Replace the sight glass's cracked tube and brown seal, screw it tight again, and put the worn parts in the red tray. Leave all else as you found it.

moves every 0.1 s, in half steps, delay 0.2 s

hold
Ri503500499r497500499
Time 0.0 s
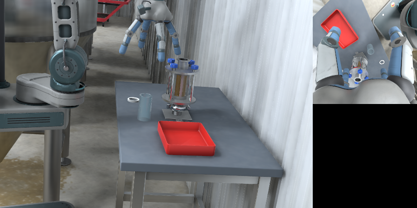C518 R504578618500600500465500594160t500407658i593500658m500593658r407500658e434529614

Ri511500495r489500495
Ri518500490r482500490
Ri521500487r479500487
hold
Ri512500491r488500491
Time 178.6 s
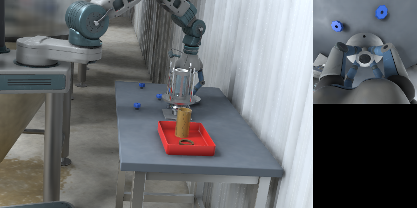C518 R544635704500600500600500510032t500475655i524500656m500526656r474500656e496528670

R500460500
R498442498
R498418498
R497400494
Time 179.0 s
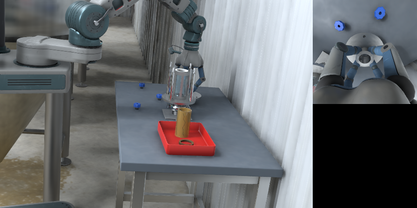C518 R544628704500600500600500510032t500475655i524500656m500526656r474500656e494524668

R499390492
R496388486
R495388480
R492388473
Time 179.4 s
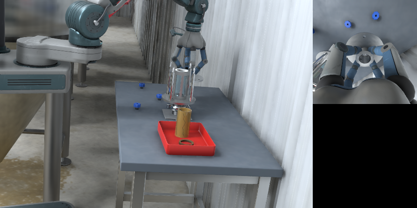C518 R543607702500600500600500509032t500475655i524500656m500526656r473500656e488515664

R491392463
R490398451e472472457
R485412435
R481430420
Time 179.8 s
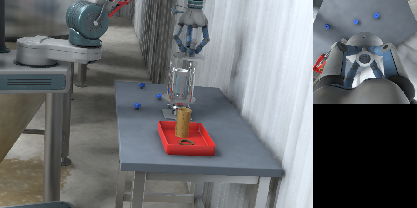C518 R542585695500600500600500510032t500475655i524500656m500526656r473500656e481508656

R478454408
R477482400
R477506400t500519491i465501479r535501479
R480524410i465501479r535501479
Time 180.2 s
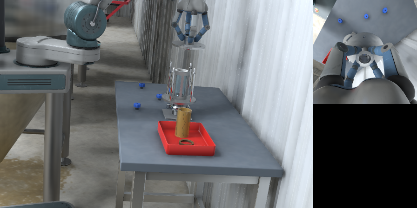C518 R537576677501600500600499510032t500475655i524500656m500526656r473500656e474502643

R485530429i465501479m499468482r535501479
R488530451i465501479m499468482r535501479
R492528471i465501479m499468482r535501479
R496526488i465501478m499468482r535501479
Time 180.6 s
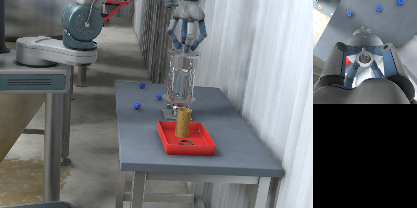C518 R534582661500600500600500510032t500475655i524500656m500526656r473500656e469500634

R499518496i465501478m499468482r535501479
R500506502i465501478m499468482r535502479
R498498500i465502478m499468482r535502479
Ri465502478m499468482r535502479
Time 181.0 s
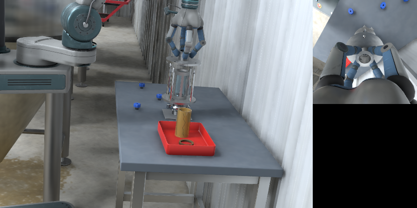C518 R534587660500600500600500510032t500475655i524500656m500526656r473500656e469501634

Ri465502478m499469482r535502479
Ri465502478m499469482r535502479
Ri465502478m499469482r535502479
Ri465502478m499469482r535502479
Ri465502478m499469482r535502478
Ri465502478m499469482r535502478
Ri465502478m499469482r535502478
Rt500518491i465502478m499469482r535502479
Ri465502478m499469482r535502479
R498498500i465502477m499469482r535502478
R498500502i465502477m499469482r535502478
R496502503i465502477m499469482r535502478
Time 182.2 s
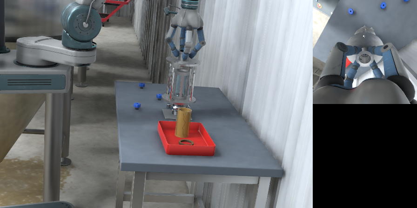C518 R534587660500600500600500510032t500475655i524500656m500526656r474500656e469500634

R498502500i465502477m499469482r535502478
R498502500i465502477m499469482r535502478
R500502500i465502477m499469482r535502478
R500504500i465502477m499469482r535502478
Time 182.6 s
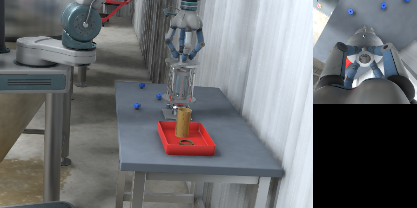C518 R533588660500600500600500509032t500475655i524500656m500526656r474500656e470501634

R500504500i465502477m499469482r535503478
R498504500i465503477m499469482r535503478
R498504500i465503477m498469482r535503478
R498506500i465503477m498469482r535503478
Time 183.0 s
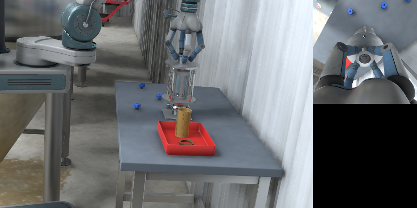C518 R534590660500600500600500509032t500475655i524500656m500526656r474500656e470501634

R498506498i465503477m498469482r535503478
R498506498t500518492i465503477m498469482r535503478
R498506500i465503477m498469482r535503478
R498506500i465503477m498469482r535503478
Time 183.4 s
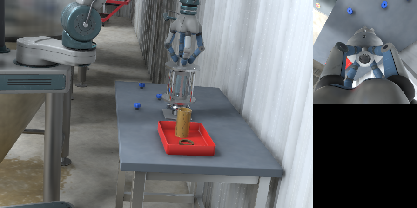C518 R533592660500600500600500509032t500475655i524500656m500526656r474500656e471501634

R500506500i465503477m498469482r535503478
R500502500i465503477m498469482r535503478
R498500500i465503477m498469482r535503478
R498496500i465503477m498469482r536503478
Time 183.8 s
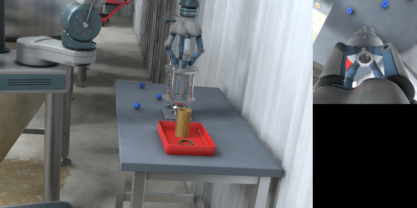C518 R534594660500600500600500509032t500475655i524500656m500526656r473500656e472501635

Ri465503477m498469482r536503478
Ri465503477m498469482r536503478
Ri465503477m498469482r536503478
Ri465503477m498469482r536503478
Ri465503477m498469482r536503478
Ri465503477m498468482r536503478
Ri465503477m498468482r536503478
Rt500517492i465503477m498468482r536503478
Ri465503477m498468482r536503478
Ri465503477m498468482r536503478
R496498501t500514494i473503485m498473486r528503486
Rt500506499i486503495m498482493r514503495
R498498500t500479508i525502508m499511506r478502507
Rt500456507i567501502m500542507r432501500
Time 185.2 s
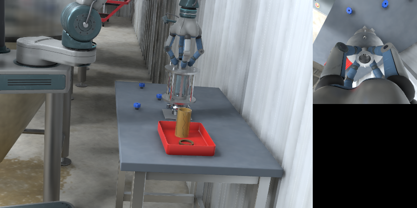C518 R533594660500600500600500509033t500475656i525500657m500527656r473500657e471501635

Rt500445502i587500487m500553504r409500483
Rt500461497i567500481m500546498r428500477
Rt500476495i534500484m500532494
Rt500486496i515500490m500519495r485500488
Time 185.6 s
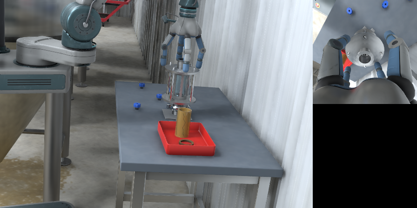C518 R533594660500600500600500510134t500421662i603500653m500574663r391500650e471501635

Ri512500491
R500498500t500502498i510500492m500498498
R500484500t500511499m500490499
R500468500t500511499m500490499
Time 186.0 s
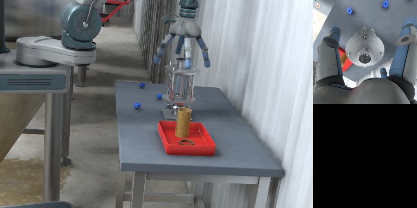C518 R533594660500600500600500510160t500409658i622500640m500591658r377500639e471501635

R498456502500498500500t500512500m500490499
R499452506t500512500m500489500
R499458524500494500500t500513500m500488500
R498464547500492500500t500512500m500488500
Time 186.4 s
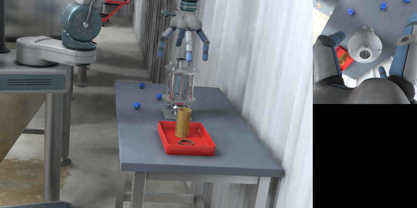C518 R533586661500600500599500511133t500425657i624500638m500577657r376500639e469500634

R496476575500488500500t500512500m500489500
R496486593500486500500t500512500m500488500e518510542
R495498603500484502500t500512500m500488500
R494508606500484500500t500512500m500488500
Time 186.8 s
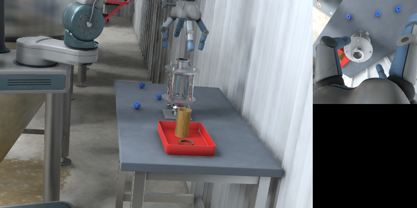C518 R532580674500600500598500518103t500441657i624500638m500563658r376500639e470501641

R492520606500482500500t500512500m500488500
R494530606500482500500t500512500m500488500
R495540600500484500500t500512500m500488500
R496550595502484500500t500512500m500488500
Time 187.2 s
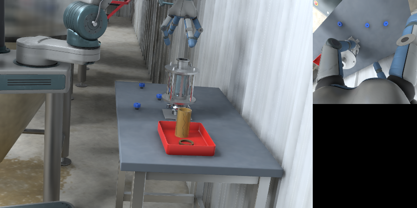C518 R531584696500600500595500531073t500456658i624500638m500549658r376500639e475504654

R496560589502484500500t500507500m500487500
R494570579500484500500t500505500m500488500
R495582571500482498500t500504499m500495499
R496590561502482498500t500513496i498500502m500485494r502500502
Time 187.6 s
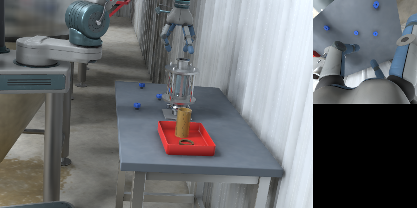C518 R530596715499600499591501541047t500468658i624500638m500534658r376500639e480511668

R498596547502484498500t500504499i499500500m500493498r500500499
R498598534502484500500t500507497i497500502m500484494r502500502e523550535
R499592522502486500500t500494502i501500499m500505503r499500499
R500580512502488500500
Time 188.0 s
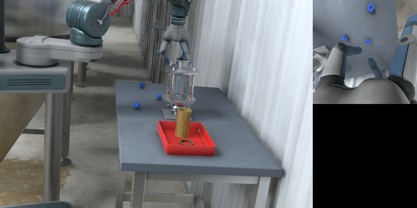C518 R529616726500600499585501552027t500476655i622500640m500522654r377500639e485520679

R501564506502490498500
R500548502502492498500t500498501
R500526500
hold
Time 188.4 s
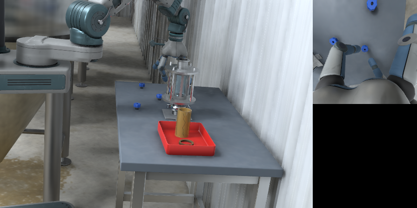C518 R529630728500600500581500559039t500471657i624500638m500529657r377500639e488527683

R500500500500500500500
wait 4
R502500500
hold
hold
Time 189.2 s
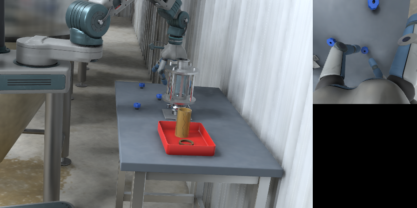C518 R529631728500600500581500559040t500470657i624500638m500529657r376500639e488527683

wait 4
R500510498
R501520496
R501530496
R502532500
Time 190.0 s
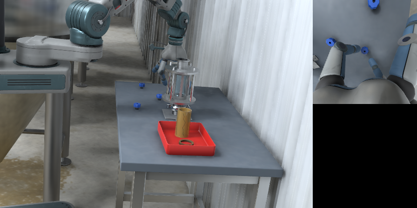C518 R529633728500600500581500559040t500470657i624500638m500529657r376500639e488528683

R500528500
R498520500
R498512500
hold
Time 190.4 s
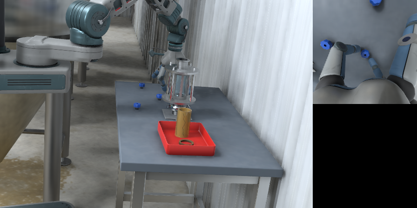C518 R530639727500600500581500559040t500470657i624500638m500529657r376500639e490531685

hold
hold
Rt500505500m500495500
hold
Rt500505500m500495500
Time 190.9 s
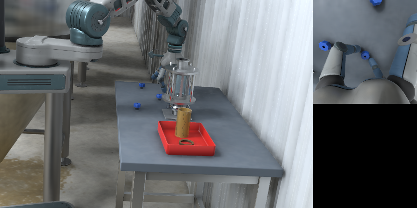C518 R530640728500600500581500559038t500471657i624500638m500528657r376500639e490532685

Rt500505500m500495500
Rt500505500m500495500
Rt500505500m500495500
Rt500501499m500498499
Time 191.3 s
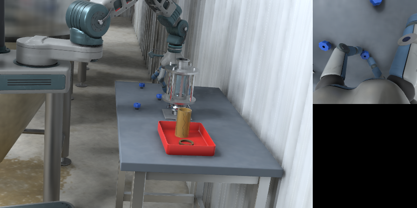C518 R529640728500600500581500559025t500478658i624500638m500522658r376500639e490532685

Rt500504497i498500502m500493496r501500501
Rt500508496i494500505m500487493r504500504
Rt500510495i493500506m500485492r507500506
R500498500t500509496i493500506m500486493r507500506
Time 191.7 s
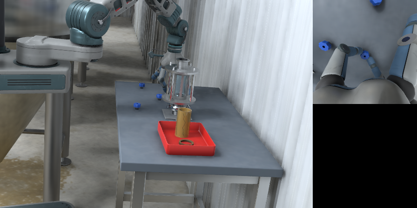C518 R530640728500600500581500559022t500479657i622500640m500521657r378500640e490532685

R500488500i493500505r507500506
R500476500i493500505r507500505
R500456498500496500500i493500505r506500504
R501440496500492500500i493500505r505500503
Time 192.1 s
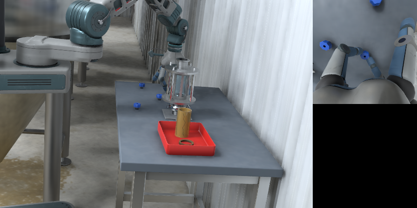C518 R529637728500600500581500559021t500480656i613500647m500520657r386500647e489530684

R503422490500490500500i493500505r506500504
R504410481500488500500i495500503r507500504
R506404469500486502500i499500500r506500504
R507404459498484502500
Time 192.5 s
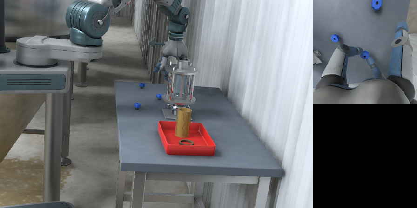C518 R530622726501600500577499564021t500480656i605500653m500520657r394500652e486522679

R509410448498486500500i499500501r503500501
R512414440498486500500i495500502r500500499
R513422430500486500500i497500502r500500499e486472437
R516430421500484502500i499500500r504500502
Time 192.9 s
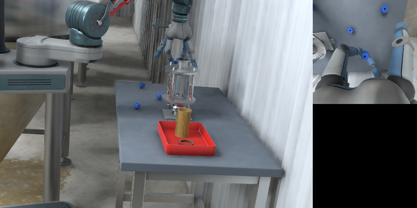C518 R532603715501600500569500572021t500480656i604500653m500520657r398500654e482513669

R517438413500484502500i498500501r505500503
R517446411498486500500i499500500
R516454407498486500500i498500501
R517462403498486500500
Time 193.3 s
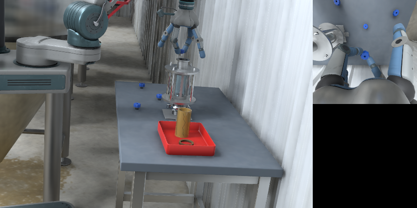C518 R535590698500600500561500579021t500480656i601500654m500520657r402500656e479508655

R521470398500486500500i497500501
R521476396500486500500
R518484395498486500500
R519492399498486500500
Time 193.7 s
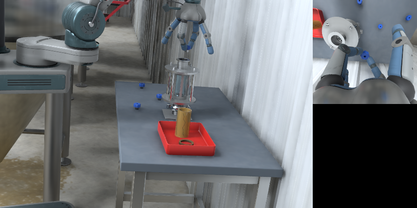C518 R539583677500600501552499585021t500480656i598500655m500520657r402500656e476504643

R518502405500486500500
R515510415500488500500
R512520436498490500500
R509528459498492500500
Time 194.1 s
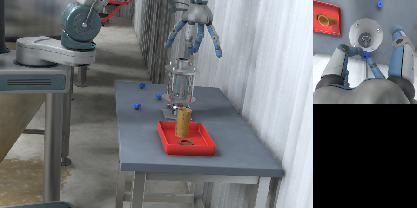C518 R543583657500600500543499590021t500480656i598500656m500520657r402500656e475504633

R505532479
R501530492
R500518500
R500506502
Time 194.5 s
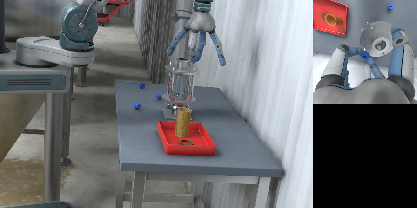C518 R544589651500600500540500592021t500480656i598500656m500520657r402500656e477505631

hold
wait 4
R500502500
R500504500
R498506500
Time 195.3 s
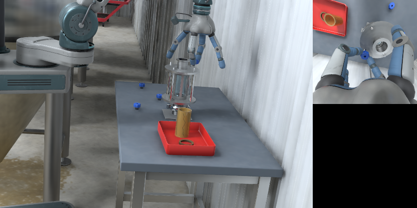C518 R544590651500600500540500592021t500480656i598500656m500520657r402500656e477505631

R498506500
R500508500
R500508500
R500508500
